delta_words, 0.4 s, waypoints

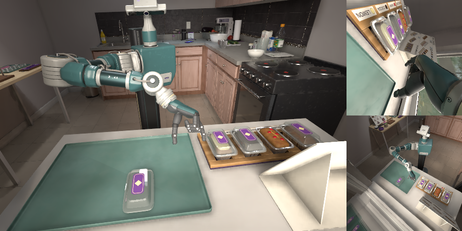R 42 367 490, 7 83 -55, 99 -1 10, 58, tips 15 -3 125, 15 97 125, 6 44 74, -10 40 66, -21 39 60. Base. Camera 516, -2 49 87, 100 4 0

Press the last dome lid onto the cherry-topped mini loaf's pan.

R left 145 down 15 near 66 tipaway 0 open 1t500499499i500500500m500500500r500500499l500500500 B500500500
